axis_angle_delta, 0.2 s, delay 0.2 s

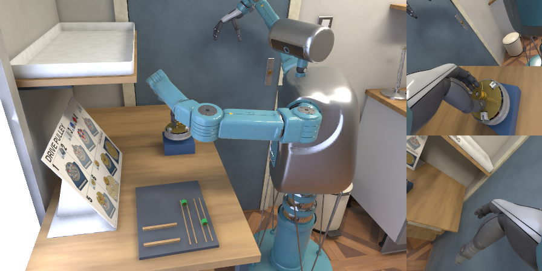R 418 -366 383, 0 0 -100, 100 0 0, 96, tips 15 -12 123, 21 106 124, 4 106 125. L 546 54 128, 0 0 -100, 23 97 0, 34, tips 15 -22 124, 24 -71 126, 7 -71 125. Base. Camera 215 1153 694, 17 -86 -48, -98 -21 2

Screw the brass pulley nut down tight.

right position: 0.0 0.0 0.0
left position: 0.0 0.1 0.0; rotation: 0.00 0.00 1.00 41.7; thumb: 0.0 0.0 0.0; index: -0.1 0.1 -0.1; middle: 0.0 0.0 0.0
base: 0.0 0.0 0.0
